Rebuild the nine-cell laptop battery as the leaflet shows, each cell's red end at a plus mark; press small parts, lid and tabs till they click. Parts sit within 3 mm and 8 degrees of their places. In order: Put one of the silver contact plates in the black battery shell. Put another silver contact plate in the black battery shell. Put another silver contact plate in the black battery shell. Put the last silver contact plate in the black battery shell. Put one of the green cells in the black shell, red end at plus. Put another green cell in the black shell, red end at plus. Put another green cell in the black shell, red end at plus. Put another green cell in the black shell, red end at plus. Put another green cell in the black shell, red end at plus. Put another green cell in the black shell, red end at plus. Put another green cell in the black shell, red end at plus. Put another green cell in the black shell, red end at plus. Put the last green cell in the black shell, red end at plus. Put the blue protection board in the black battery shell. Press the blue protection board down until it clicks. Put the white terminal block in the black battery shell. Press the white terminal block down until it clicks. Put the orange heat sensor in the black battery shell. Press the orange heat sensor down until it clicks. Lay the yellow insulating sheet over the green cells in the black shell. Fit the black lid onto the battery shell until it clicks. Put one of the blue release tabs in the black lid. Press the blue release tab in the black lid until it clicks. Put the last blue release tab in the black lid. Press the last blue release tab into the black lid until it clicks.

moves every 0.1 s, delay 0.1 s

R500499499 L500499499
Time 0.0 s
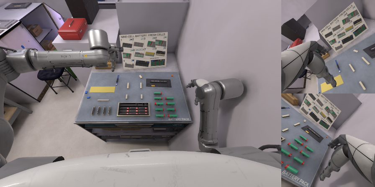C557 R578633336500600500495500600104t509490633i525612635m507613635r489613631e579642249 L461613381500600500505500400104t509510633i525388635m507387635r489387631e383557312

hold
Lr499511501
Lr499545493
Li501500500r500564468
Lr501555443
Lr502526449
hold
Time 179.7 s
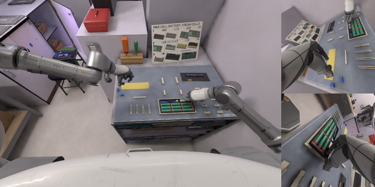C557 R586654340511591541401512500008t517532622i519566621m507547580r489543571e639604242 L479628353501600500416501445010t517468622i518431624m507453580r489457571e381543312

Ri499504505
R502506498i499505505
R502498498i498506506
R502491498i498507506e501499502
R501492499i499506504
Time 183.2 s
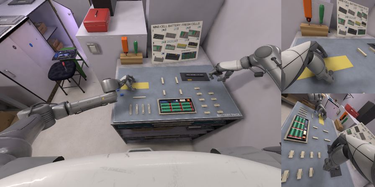C557 R618628360500600500411500545010t517532622i518569624m507547580r489543571e644587265 L491659372568573501505497400035t514485625i517414626m507453580r489457571e391610289

Lt502477496i503523494m500500496r500500497
Lt502471493i504526491
L499497499t502476495i503521493m500500497r500500497
L500488498t502474494i503523492m500500497r500500497
L508478494t502474494m500500497r500500497
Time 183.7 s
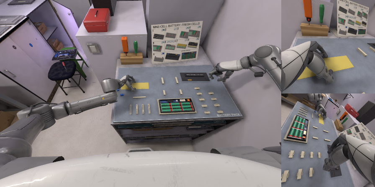C557 R618628360500600500411500545010t517532622i518569624m507547580r489543571e645586265 L491658372568573501505497400031t514483625i517418626m507453576r489457568e390609289

L519473485t502475493m500500497r500500497
L530476478t502476493i503522492m500500497r500499497e512505505
L538483473t502476494m500500497r500499497e520511505
L543490471t502477494i503521493m500500497r500499497e526516503
L543494471t502477494i502521493m500500497e530518501
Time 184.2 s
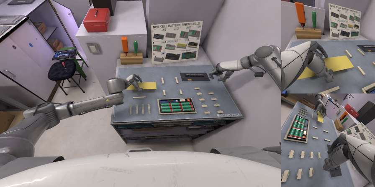C557 R618628360500600500411500545010t517532622i518569624m507547580r489543571e645586265 L505647362568573501505497400031t514483625i518418626m507453571r489456563e394611291

L543496471t502478494m500499497r500499498e532519500
L543497470t502478494e534519499
L543498469t502478494i502520493m500499499r500498499e536518498
L543499470t502478494e538516497
L543499471t502478494e539515497
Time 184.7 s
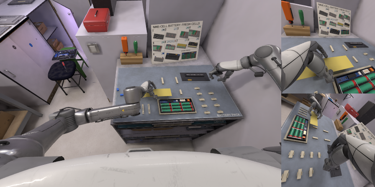C557 R618628360500600500411500545010t517532622i518569624m507547580r489543571e644586265 L529646347568573501505497400032t514483625i516417626m507452568r489454560e411621290

L542500470t502478495e540514495
L542501470t502478495i503520494e541513494
L542502470t502479495e542511492
L539504472t502479495e539509491
L533507477t502479495e533507490
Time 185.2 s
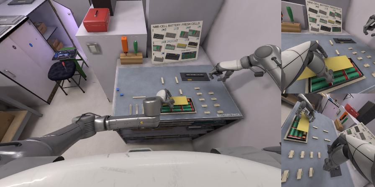C557 R618628360500600500411500545010t517532622i518569624m507547580r489543571e644586265 L552647331568573501505497400032t514483625i516417626m507452568r489453560e433629286

L522510484t502478495e522505492
L509509492t501478495e510502495
L501506497t501478494e503501498
L498504500t501478494
Lt501478494
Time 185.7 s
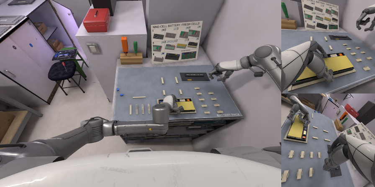C557 R618628360500600500411500545010t517532622i518569624m507547580r489543571e644586265 L560651326568573501505497400032t514482625i516417626m507452568r489453560e442631282

L499500499t501479494
Lt501479494
Lt501479494
Lt501479495
Lt501479495
Lt501479495
L498499499t501479495
Lt501479495
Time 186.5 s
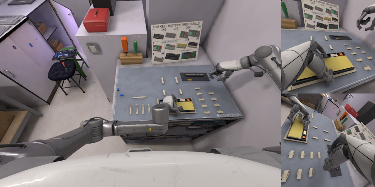C557 R618628360500600500411500545010t517532622i518569624m507547580r489543571e644586265 L560652326568573501505497400032t514482625i516417626m507452568r489453560e442632282

Lt501479495
Lt501479495
Lt501479495
Lt501479495
L500499499501499500500t501479495
Lt501479495
L500500499t501479495
L499502499t501479495
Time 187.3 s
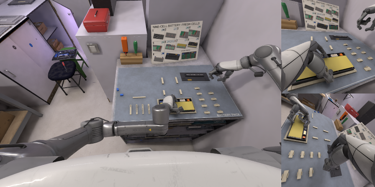C557 R618628360500600500411500545010t517532622i518569624m507547580r489543571e644586265 L560652326568573502506498400032t514482625i516417626m507452568r489453560e442632282

Lt501479495
Lt501479494
Lt501479494
Lt501479495
Lt501479495
Rt499497503i500505505m499500505 Lt500479495
Rt497486510i498519511m499501521 Lt500479495
Rt494470512i504533512m498523545 Lt500479495
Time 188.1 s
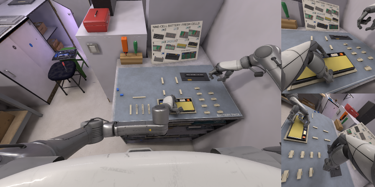C557 R618628360500600500411500545011t517532623i518570625m507547581r489543571e644586265 L560652326568573502506498400032t514482625i516417626m507452568r489453560e442632281

Rt494465508i506532507m500557549 Lt500479495
Rt495471501i505522500m498556532 Lt500479495
Ri505511498m502537511 Lt500479495
Rt499493498m502520500 Lt500479495
Lt500479494
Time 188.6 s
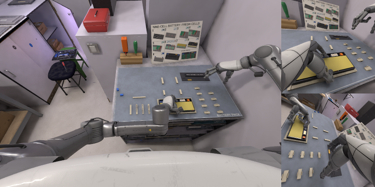C557 R618628360500600500411500545098t509492634i523610635m505602635r489543571e644586265 L560652326568573502506498400032t514482625i516417626m507452568r489453560e442632281

Lt500479494
Rt501505501i500496501m500495500 Lt500486497i502514496
Rt501508501i500492501m500490501 Lt500497500i501503500
Rt502511500i500489500m500487500 Lt500500501i500500501
Rt502511500i500489500m500488500 Lt500501501i500499501
